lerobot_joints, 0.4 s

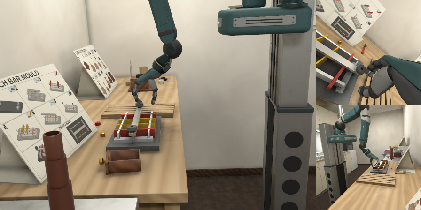R joints 4 64 130 -52 0, 444 -9 86, 0 0 -100, 100 -6 0, 40, tips 15 19 124, 24 74 125, 6 74 125. Torso joints 869. Base. Camera 183 1248 412, 16 -95 -26, -99 -15 -5
{"j1.pos": 3.6, "j2.pos": 64.2, "j3.pos": 130.4, "j4.pos": -51.8, "j5.pos": 0.1, "grip.pos": 42, "thumb_x.pos": 15.1, "thumb_y.pos": 19.0, "thumb_z.pos": 124.1, "index_x.pos": 23.9, "index_y.pos": 74.3, "index_z.pos": 125.2, "middle_x.pos": 5.9, "middle_y.pos": 74.0, "middle_z.pos": 124.9, "t1.pos": 868.6, "forward.pos": 0.0, "left.pos": 0.0, "turn_left.pos": 0.0}

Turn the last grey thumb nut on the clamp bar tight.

{"j1.pos": 2.4, "j2.pos": 63.5, "j3.pos": 124.4, "j4.pos": -44.4, "j5.pos": 0.1, "grip.pos": 40, "thumb_x.pos": 15.3, "thumb_y.pos": 19.4, "thumb_z.pos": 124.0, "index_x.pos": 23.9, "index_y.pos": 70.4, "index_z.pos": 125.2, "middle_x.pos": 5.8, "middle_y.pos": 73.7, "middle_z.pos": 125.1, "t1.pos": 868.6, "forward.pos": 0.1, "left.pos": 0.0, "turn_left.pos": 0.0}
